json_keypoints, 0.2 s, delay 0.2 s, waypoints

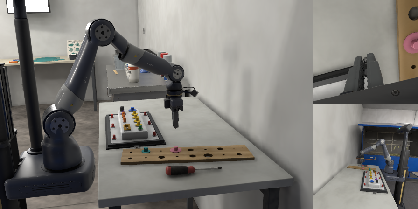R 527 84 88, 2 0 -100, -1 -100 0, 8. Base. Camera 237 -1196 531, 16 95 -26, 99 -17 -3
{"arm": {"points": [524.4, 83.4, 208.1, 527.0, 97.6, 88.1, 526.7, 69.8, 88.1]}, "base": [0.0, 0.0, 0.000]}

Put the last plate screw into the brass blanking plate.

{"arm": {"points": [440.1, 138.4, 218.0, 442.4, 148.9, 98.1, 442.0, 128.6, 98.0]}, "base": [0.7, 0.7, 0.000]}
